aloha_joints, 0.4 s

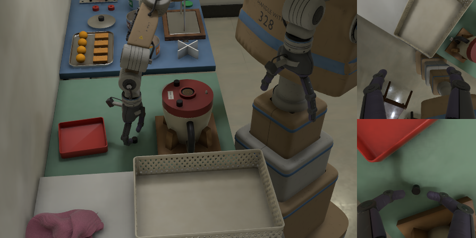R joints 86 11 -126 56 -55 14 -68, 478 -235 19, 1 0 -100, -88 -48 -1, 41, tips 0 -30 130, 0 28 131. L joints 149 27 -119 114 -70 46 -98, 332 223 381, 0 0 -100, 0 -100 0, 126, tips 0 75 146, 0 -74 147. Torso joints 481. Base. Camera 1102 774 1103, -47 -59 -65, -78 63 0
[2.601, 0.468, -2.083, 1.988, -1.218, 0.796, -1.712, 1.00, 0.000, 0.075, 0.146, 0.000, -0.074, 0.147, 1.493, 0.199, -2.199, 0.978, -0.952, 0.246, -1.182, 0.33, 0.000, -0.030, 0.130, 0.000, 0.028, 0.131, 0.481, 0.000, 0.000, 0.000]

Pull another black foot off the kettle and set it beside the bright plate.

[2.601, 0.468, -2.083, 1.988, -1.218, 0.796, -1.711, 1.00, 0.000, 0.075, 0.146, 0.000, -0.074, 0.147, 1.703, 0.307, -2.100, 1.263, -1.121, 0.241, -1.084, 0.32, 0.000, -0.029, 0.130, 0.000, 0.029, 0.131, 0.481, 0.000, 0.000, 0.000]
